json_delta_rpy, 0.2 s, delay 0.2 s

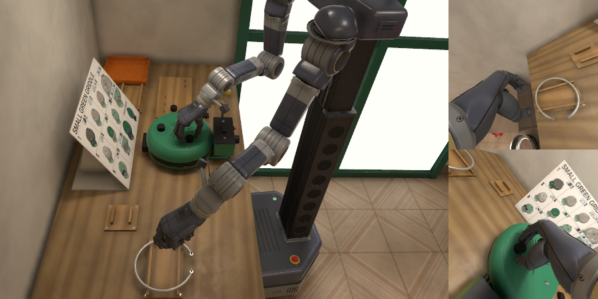R 413 27 124, -1 0 -100, 97 24 -1, 31, tips 15 24 124, 24 70 126, 7 70 125, -10 41 65, -22 39 59. L 500 503 208, 0 0 -100, -99 -16 0, 42, tips 15 -18 124, 23 -75 126, 6 -75 125, -10 -40 66, -21 -39 60. Base. Camera 548 1085 1092, -18 -70 -69, -98 17 8

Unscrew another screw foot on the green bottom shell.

{"right": {"position": {"x": 0.2, "y": 0.4, "z": -0.6}, "rotation": {"roll": 0.1, "pitch": -0.2, "yaw": -23.6}}, "left": {"grip": 0.44}}
